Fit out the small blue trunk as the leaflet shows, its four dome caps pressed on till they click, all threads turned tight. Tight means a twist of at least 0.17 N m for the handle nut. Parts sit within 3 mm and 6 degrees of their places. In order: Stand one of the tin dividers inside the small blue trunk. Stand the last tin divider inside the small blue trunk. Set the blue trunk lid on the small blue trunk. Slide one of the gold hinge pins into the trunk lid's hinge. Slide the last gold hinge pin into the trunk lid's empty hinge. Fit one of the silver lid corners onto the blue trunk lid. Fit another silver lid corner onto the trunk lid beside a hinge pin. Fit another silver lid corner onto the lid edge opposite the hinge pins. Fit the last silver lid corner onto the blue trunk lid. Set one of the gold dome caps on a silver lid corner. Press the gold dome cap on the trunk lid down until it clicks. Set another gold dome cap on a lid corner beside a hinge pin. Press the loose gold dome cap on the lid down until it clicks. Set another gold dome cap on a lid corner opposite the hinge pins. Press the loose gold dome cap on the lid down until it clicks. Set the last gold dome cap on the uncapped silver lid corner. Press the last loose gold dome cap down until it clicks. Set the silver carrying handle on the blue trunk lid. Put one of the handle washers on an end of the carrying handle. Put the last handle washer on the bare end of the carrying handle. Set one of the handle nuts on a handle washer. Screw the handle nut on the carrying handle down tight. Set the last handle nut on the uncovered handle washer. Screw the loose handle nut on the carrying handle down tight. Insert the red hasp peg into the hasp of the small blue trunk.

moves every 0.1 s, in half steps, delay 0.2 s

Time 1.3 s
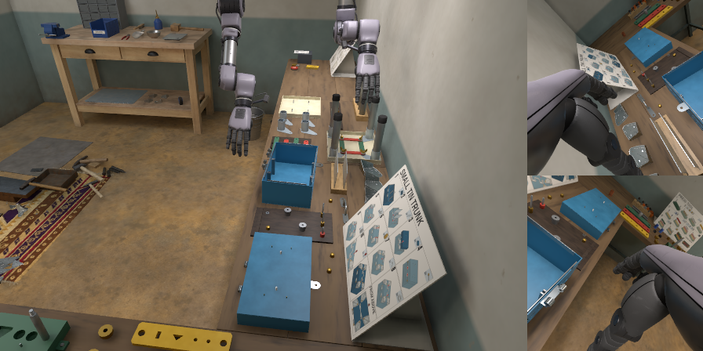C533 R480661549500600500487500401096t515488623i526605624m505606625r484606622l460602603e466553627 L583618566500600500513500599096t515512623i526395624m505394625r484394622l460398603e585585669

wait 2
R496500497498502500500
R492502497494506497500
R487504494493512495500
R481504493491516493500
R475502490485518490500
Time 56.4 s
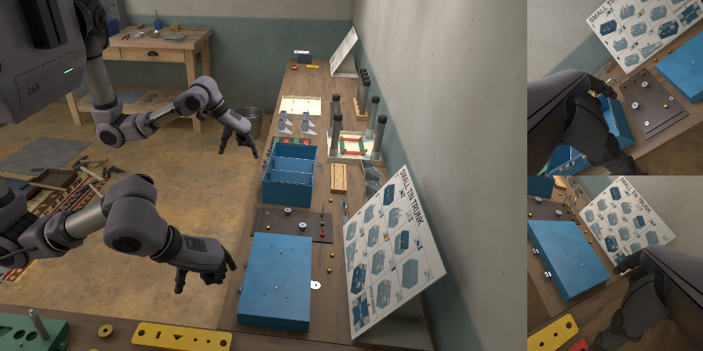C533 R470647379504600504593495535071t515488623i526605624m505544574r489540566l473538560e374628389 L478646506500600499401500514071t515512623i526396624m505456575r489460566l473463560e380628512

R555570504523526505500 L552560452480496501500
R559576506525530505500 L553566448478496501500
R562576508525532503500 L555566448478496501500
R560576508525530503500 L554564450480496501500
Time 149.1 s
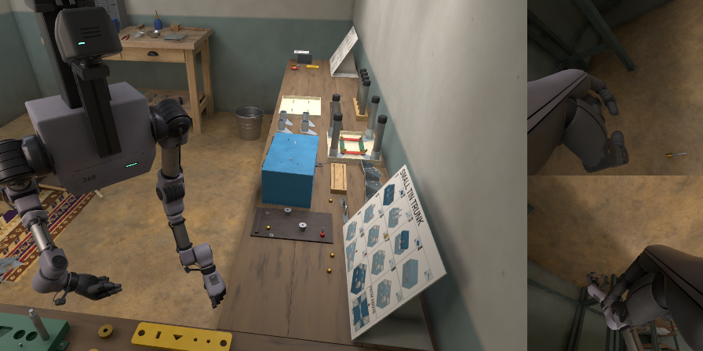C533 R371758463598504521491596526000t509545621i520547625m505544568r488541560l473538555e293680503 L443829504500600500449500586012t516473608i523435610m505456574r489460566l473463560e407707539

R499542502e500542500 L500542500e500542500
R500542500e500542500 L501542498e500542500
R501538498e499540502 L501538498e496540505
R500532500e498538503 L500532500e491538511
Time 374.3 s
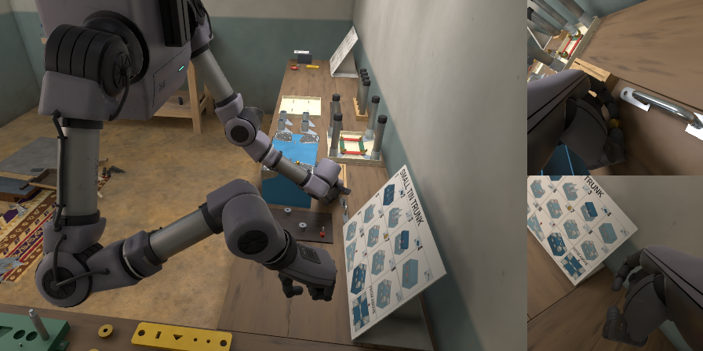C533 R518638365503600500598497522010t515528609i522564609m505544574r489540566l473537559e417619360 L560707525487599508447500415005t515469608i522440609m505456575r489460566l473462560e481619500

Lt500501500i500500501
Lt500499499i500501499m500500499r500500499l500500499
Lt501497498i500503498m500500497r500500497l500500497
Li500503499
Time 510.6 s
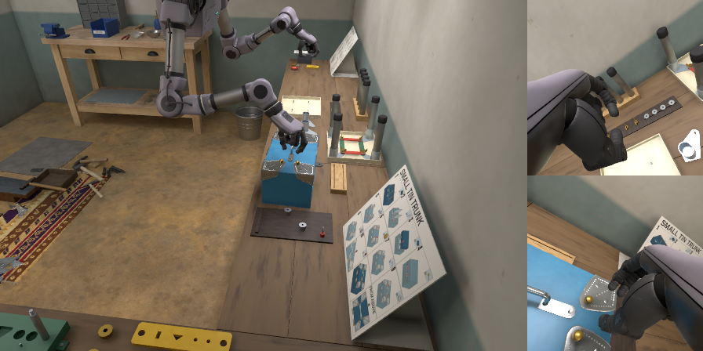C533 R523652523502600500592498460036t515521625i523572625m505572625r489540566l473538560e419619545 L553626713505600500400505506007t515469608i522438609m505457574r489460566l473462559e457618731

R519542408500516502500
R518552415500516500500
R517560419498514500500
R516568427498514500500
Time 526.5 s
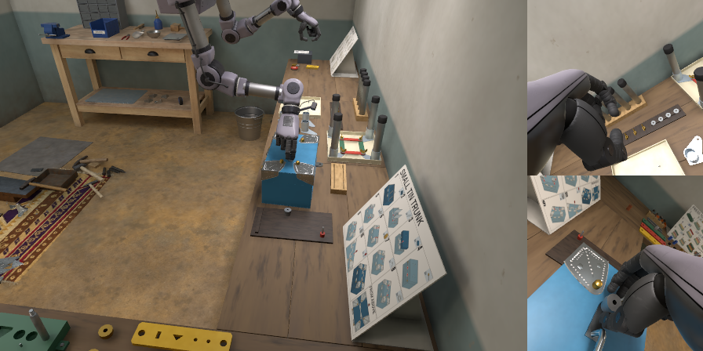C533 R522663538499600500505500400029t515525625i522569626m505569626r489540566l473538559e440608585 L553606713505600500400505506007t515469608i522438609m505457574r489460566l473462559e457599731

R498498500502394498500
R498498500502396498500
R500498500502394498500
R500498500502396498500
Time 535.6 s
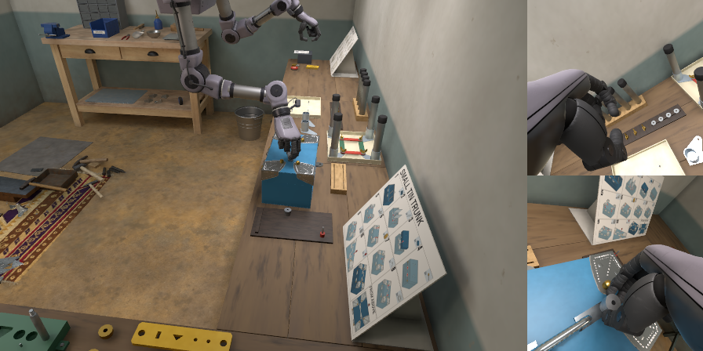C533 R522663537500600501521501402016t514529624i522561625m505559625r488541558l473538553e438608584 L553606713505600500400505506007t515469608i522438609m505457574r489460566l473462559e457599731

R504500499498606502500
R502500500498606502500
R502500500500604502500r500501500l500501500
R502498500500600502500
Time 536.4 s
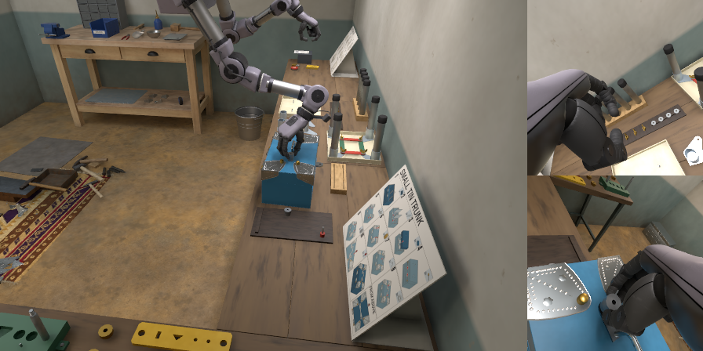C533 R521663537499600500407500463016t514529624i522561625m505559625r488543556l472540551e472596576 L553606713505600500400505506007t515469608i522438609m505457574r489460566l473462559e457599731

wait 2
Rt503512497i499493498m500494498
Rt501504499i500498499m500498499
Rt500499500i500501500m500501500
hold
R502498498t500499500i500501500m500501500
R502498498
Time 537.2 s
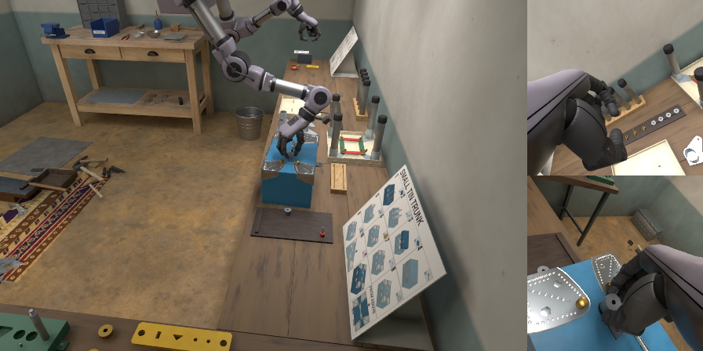C533 R521663537500600500405500468020t513527624i522563625m505561625r488543556l472540551e473596575 L553606713505600500400505506007t515469608i522438609m505457574r489460566l473462559e457599731

Rt500497500i500503500m500502500
Rt501495500i500505500m500507499r500499503l500499502
Rt501497500m500508499r500498506l500499504
Rt501499500m500505500r500497507l500499504
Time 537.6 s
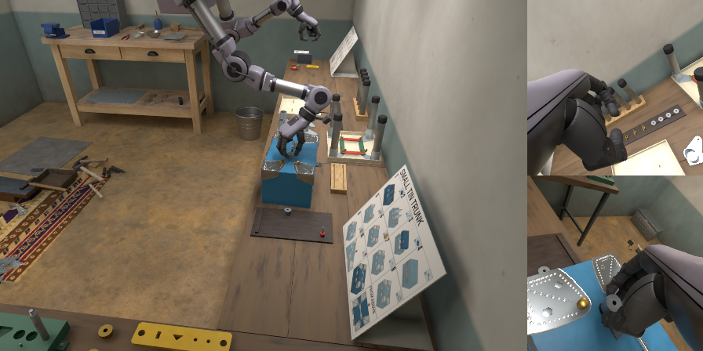C533 R522663537500600500405500468026t514525624i522566625m505565625r488543557l472540552e473595575 L553606713505600500400505506007t515469608i522438609m505457574r489460566l473462559e457599731

Rt501501500i500501500r500499505l500499505
Ri500501500m500499500r500500504l500499504
Rm500499500l500499503
R500498500t500501500r500500502
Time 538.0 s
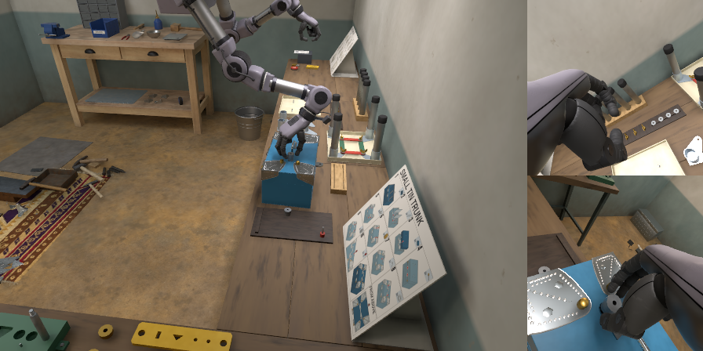C533 R522663537500600500405500468030t515524624i522568625m505570625r489540564l473538558e473595575 L553606713505600500400505506007t515469608i522438609m505457574r489460566l473462559e457599731

R500498500500498500500l500500501
R500500500500480500500
R500500500500456500500
R500500502500428500500
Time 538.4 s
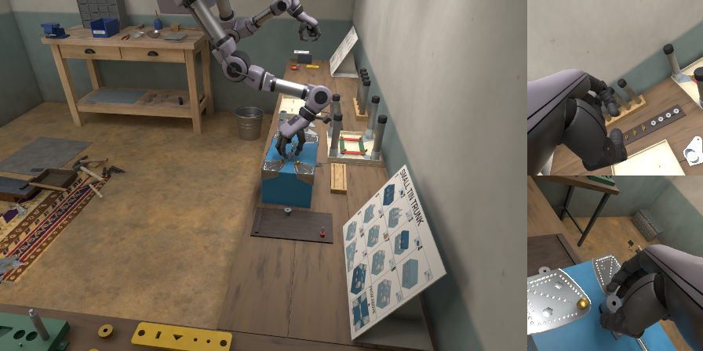C533 R522662537500600500408500462029t515525624i522569625m505569625r489540566l473538559e472596576 L553606713505600500400505506007t515469608i522438609m505457574r489460566l473462559e457599731

R502502502500406500500
R500502502500398500500
R500500502500394498500
R500500500500396498500
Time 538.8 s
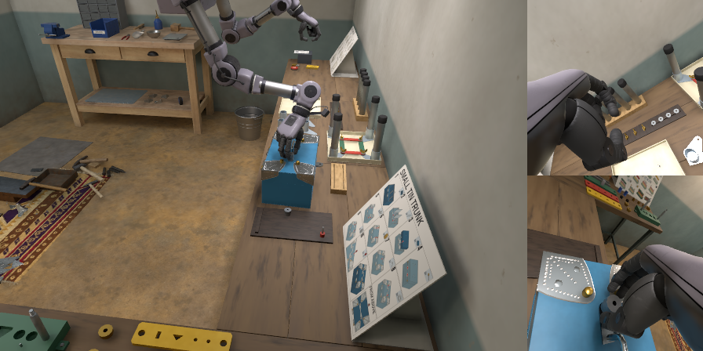C533 R522662537499600501449500414029t515525624i522569625m505569625r489540566l473538559e458603583 L553606713505600500400505506007t515469608i522438609m505457574r489460566l473462559e457599731

R500500500500396498500
R500500500500394498500
R500500502500394498500
R500500502500396498500
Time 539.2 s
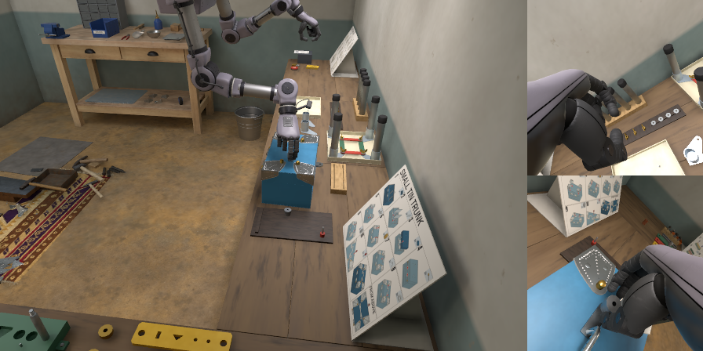C533 R522662537498600501525501403029t515525624i522569625m505569625r489540566l473538559e438608584 L553606713505600500400505506007t515469608i522438609m505457574r489460566l473462559e457599732

R500500500502394498500
R498500500502394498500
R500498500502394498500
R500498500504396497500
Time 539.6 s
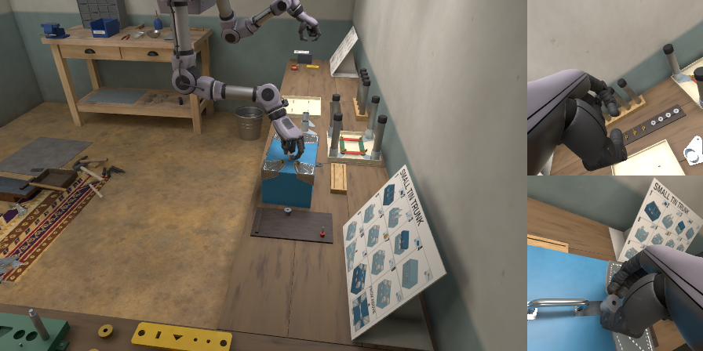C533 R522663538498600499586501449029t515525624i522569625m505569625r489540566l473538559e424608574 L553606713505600499400505506007t515469608i522438609m505457574r489460566l473462559e457599732

R500498500504400497500
R500498500504416497500
R502500502504442499500
R502500502504468499500
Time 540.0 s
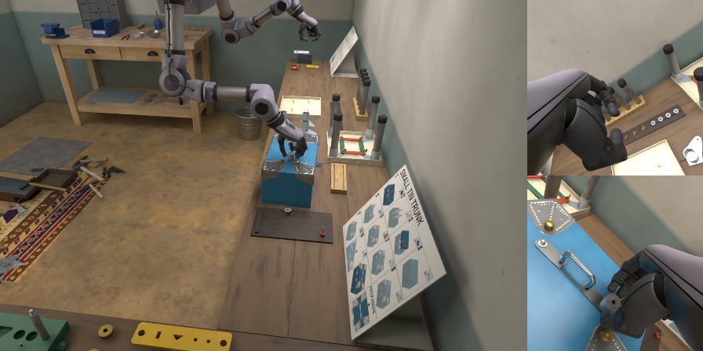C533 R522663538499600499598501518029t515525624i522569625m505569625r489540566l473538559e422604555 L553606713505600499400505506007t515469608i522438609m505457574r489460566l473462559e457599731

R500500500
R498500500502498500500
R500500500
hold
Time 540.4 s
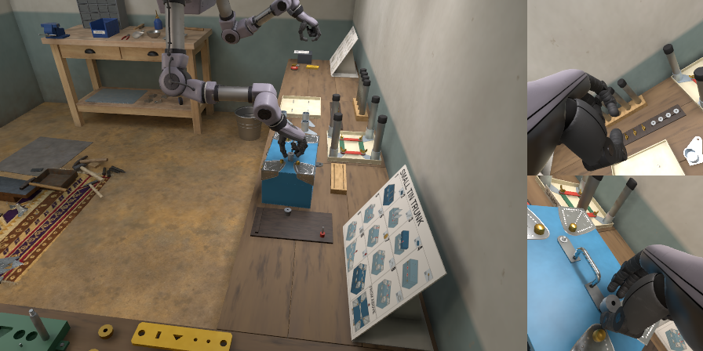C533 R522663538500600500595500532029t515525624i522569625m505569625r489540566l473538559e423602551 L553606713505600500400505506007t515469608i522438609m505457574r489460566l473462559e457599731

Rt500501500i500499500m500498500
Rt500504500i500496500m500495500
R502500498t500504500
Rt500501500i500496500m500495500
Rt500499500i500495500m500495500
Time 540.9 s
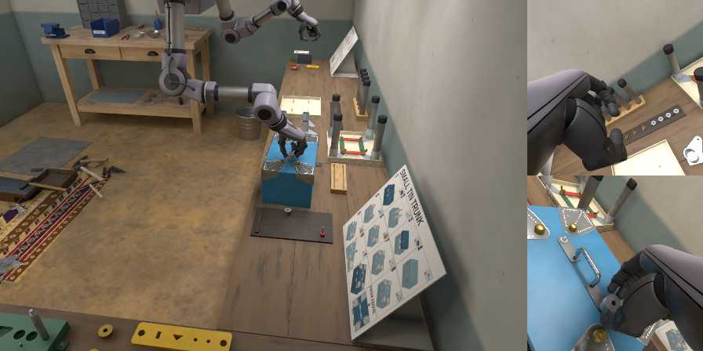C533 R522663538500600500595500532024t515527624i522566625m505565625r489540566l473538559e423602551 L553606713505600500400505506007t515469608i522438609m505457574r489460566l473462559e457599731

Rm500495500
Ri500495500m500495500
Ri500495500m500495500
R500502500500504500500t500502500i500499500m500499500
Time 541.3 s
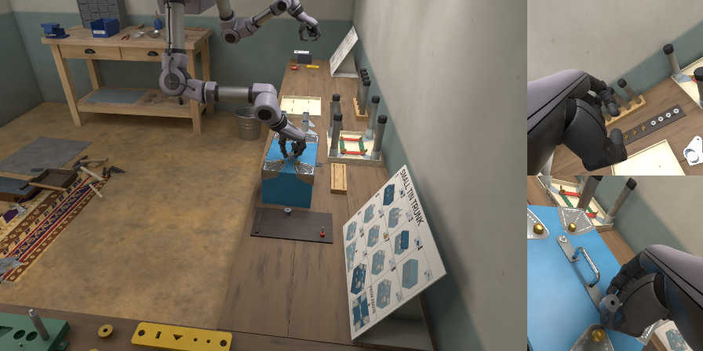C533 R522663538500600500595500532020t515525624i522561626m505559626r489540566l473538559e424602551 L553606713505600500400505506007t515469608i522438609m505457574r489460566l473462559e457599731

R498502500500522500500t501509498i500498498m500498498r500500499l500500499
R498502498500544500500t501516496i500495498m500495497r500500497l500500497
R500502500500572500500t502518495i499492497m500492496
R500500500498594502500i499491497r500500497l500500498
R500500500498604500500i499490497m500492497r500500497l500500498
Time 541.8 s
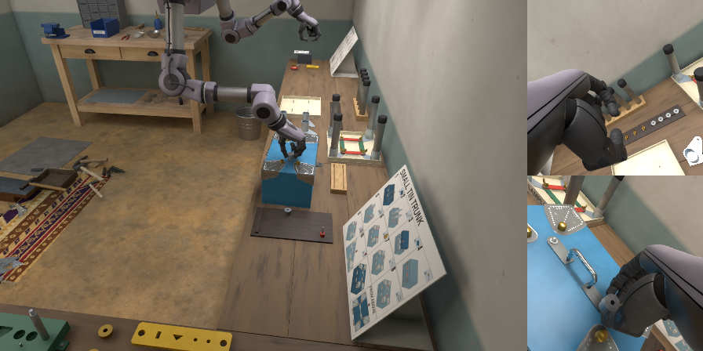C533 R522663537500600501600500509017t514528624i522561625m505558625r489540564l473538557e421605559 L553606713505600500400505506007t515469608i522438609m505457574r489460566l473462559e457599731

R502500500498604500500l500500498
R502500502498606500500r500500497l500500498
R502500502498606500500
R502500502498604500500t503517495r500501497l500501498
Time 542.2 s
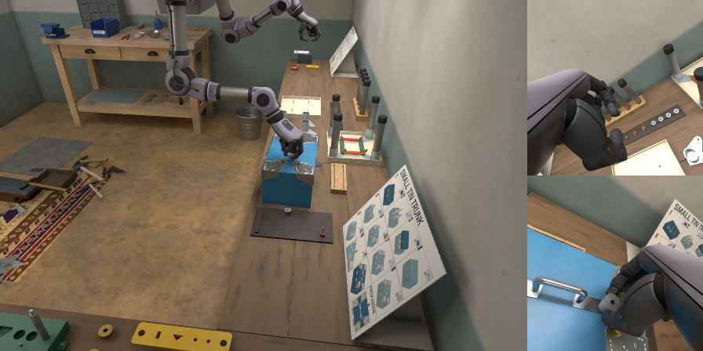C533 R522663537499600501578501437016t514528624i522560625m505557625r489540561l473538555e427608577 L553606713505600500400505506007t515469608i522438609m505457574r489460566l473462559e457599731

R502500502498606500500
R502500502498606502500
R504500499498604502500i499492497r500501498l500501498
R504500499498604502500
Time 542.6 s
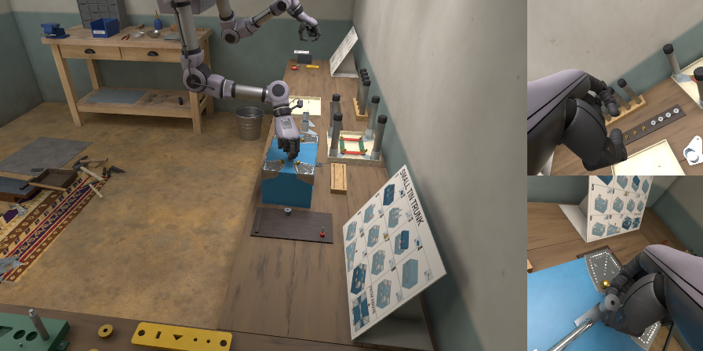C533 R521663537500600501510501401016t514528624i522560625m505557625r488541557l473539553e443607585 L553606713505600500400505506007t515469608i522438609m505457574r489460566l473462559e457599731

R504500499500608500500
R504500499500604500500
R504498499500600502500
R504498499500584502500t505517495m500492496r500501500l500501500
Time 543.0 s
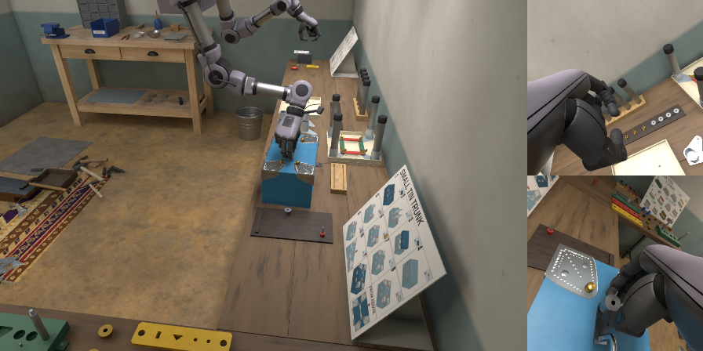C533 R521663537501600500437501422016t513528624i522560625m505558625r488542556l472540551e463601581 L553606713505600500400505506007t515469608i522438609m505457574r489460566l473462559e457599731

R504498497500560502500
R504498497500532500500
hold
hold
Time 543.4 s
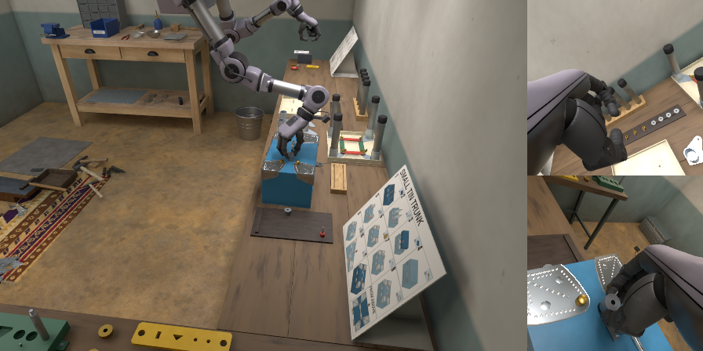C533 R521663538500600500406500466016t514528624i522561625m505558625r488543556l472540551e473596576 L553606713505600500400505506007t515469608i522438609m505457574r489460566l473462559e457599731

hold
Rt503512497i499493498m500494497
Rt501504499i500497499m500498499
Rt500499500i500501500m500501500
R503496495
Rt500499500i500501500
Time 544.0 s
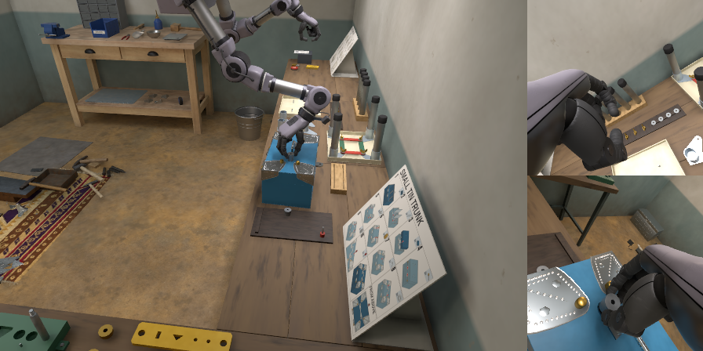C533 R521663538500600500405500468018t514527624i522562625m505559625r488543556l472540551e473596575 L553606713505600500400505506007t515469608i522438609m505457574r489460566l473462559e457599731

Rm500500499
R502500498t500497500i500503500m500502500
Rt501495500i501506500m500507499r500499503l500499502
Rt501496500m500509499r500498506l501498505
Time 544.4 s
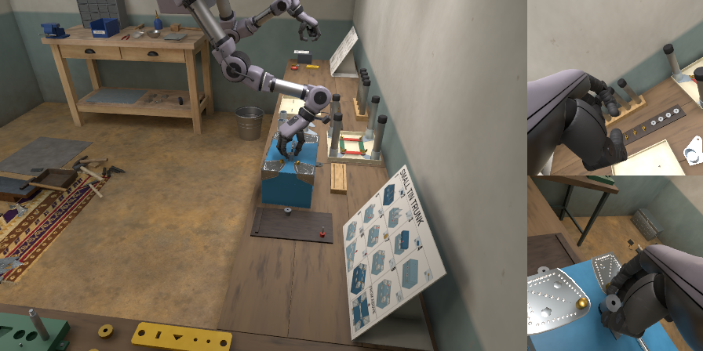C533 R521663537500600500405500468022t514526624i522563625m505562625r488543556l472540551e473596575 L553606713505600500400505506007t515469608i522438609m505457574r489460566l473462559e457599731

Rt500499500m500507500r500497507l501498506
Rt500502500m500502500r500498506l500498505
Rr500499504l500499503
R500498500m500499500r500500503l500500502
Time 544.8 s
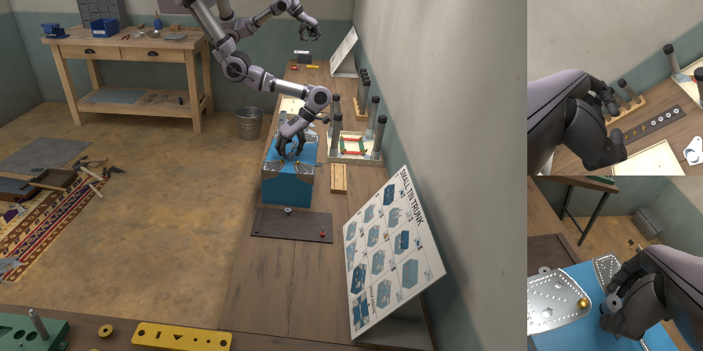C533 R522663537500600500405500468032t515523624i522569625m505570625r489540563l473538557e473596575 L553606713505600500400505506007t515469608i522438609m505457574r489460566l473462559e457599731

hold
R500500500500498500500l500500501
R500500500500480500500
R500500500500456500500
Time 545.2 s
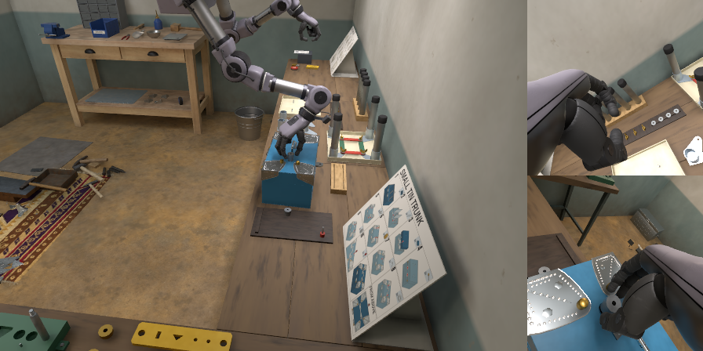C533 R522663537500600500406500467030t515524624i522569625m505569625r489540566l473538559e473596575 L553606713505600500400505506007t515469608i522438609m505457574r489460566l473462559e457599731

R500502500500426500500
R500502500500406500500
R500500502500398500500
R500500502500396500500
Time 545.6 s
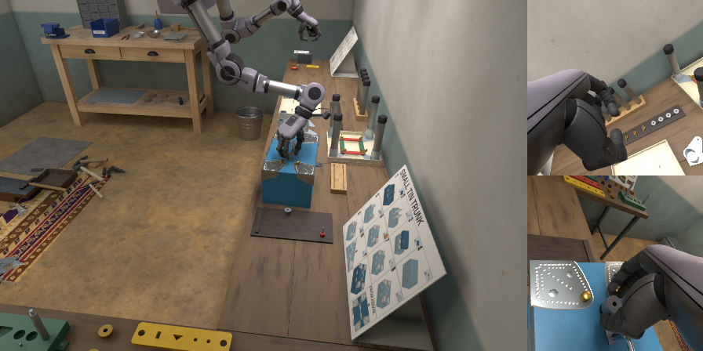C533 R522663537500600501433500426030t515524624i522569625m505569625r489540566l473538559e463601581 L553606713505600500400505506007t515469608i522438609m505457574r489460566l473462559e457599731

R500500500500396498500
R500500500500396498500
R500500500500398498500
R502500500500396498500
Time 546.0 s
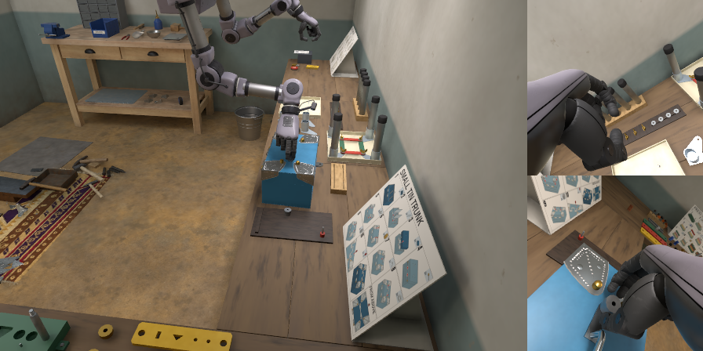C533 R522663537499600501505501400030t515524624i522569625m505569625r489540566l473538559e443607585 L553606713505600500400505506007t515469608i522438609m505457574r489460566l473462559e457599731

R500500500499396496500
R500500500501398496500
R500500502502394498500
R502498500502396498500
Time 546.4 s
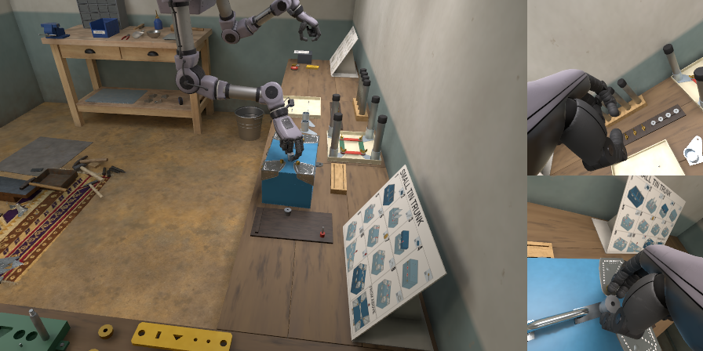C533 R522663537499600500574501433030t515524624i522569625m505569625r489540566l473538559e427608577 L553606713505600500400505506007t515469608i522438609m505457574r489460566l473462559e457599732

R500498500502396498500
R500498500502398498500
R500500502504416497500
R502500502504440499500
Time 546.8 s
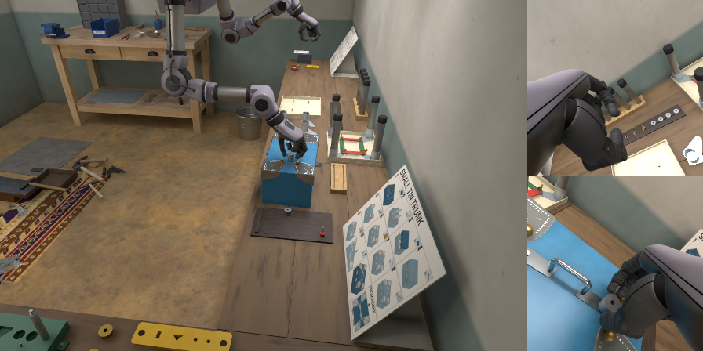C533 R522663537499600499600501504030t515524624i522569625m505569625r489540566l473538559e421605559 L553606713505600500400505506007t515469608i522438609m505457574r489460566l473462559e457599731

R500500500504468499500
R500500500
hold
hold
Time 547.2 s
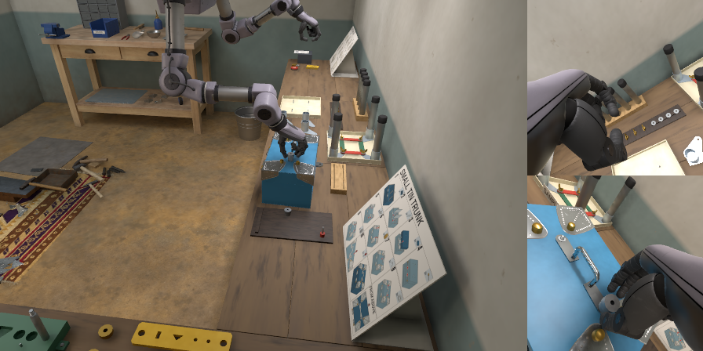C533 R522663538500600500595500531030t515524624i522569625m505569625r489540566l473538559e423602551 L553606713505600500400505506007t515469608i522438609m505457574r489460566l473462559e457599731

R502498500500500500500i500498500m500499500
R500498500t500504500i500495500m500496500
hold
Ri500495500m500496500
